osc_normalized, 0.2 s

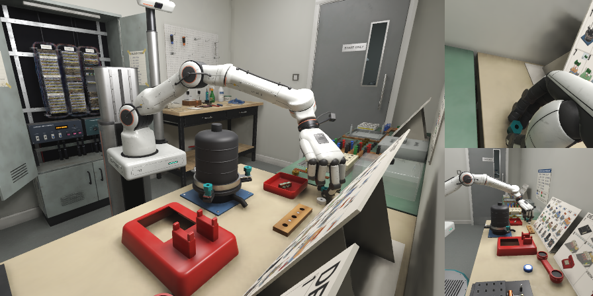R 815 320 28, 2 6 -100, 88 -47 -1, 16, tips 21 45 176, 34 84 178, 9 83 177, -14 57 89, -30 57 80. Base. Camera 1123 -361 361, -74 61 -29, 63 77 1

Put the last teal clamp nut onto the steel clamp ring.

[-0.001, 0.001, 0.041, 0.000, 0.000, 0.000, 0.97, 0.000, 0.000, 0.000, 0.000, 0.000, 0.000, 0.000, 0.000, 0.000, 0.001, 0.005, -0.014, -0.006, 0.005, -0.008, 0.000, 0.000, 0.000]
